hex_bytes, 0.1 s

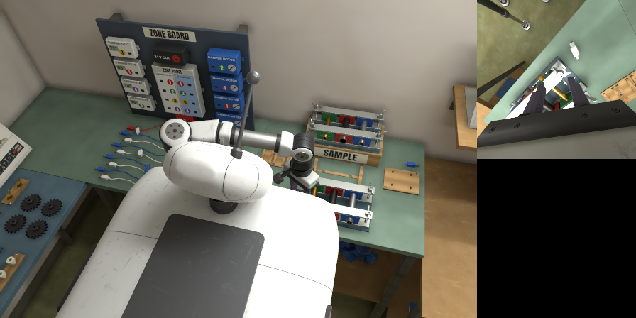R 118 1063 735, 0 100 0, -66 0 75, 44. Base. Camera 2034, -6 76 64, 100 8 0

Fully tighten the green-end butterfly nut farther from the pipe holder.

80D81984A7FF7FE79199A800800800
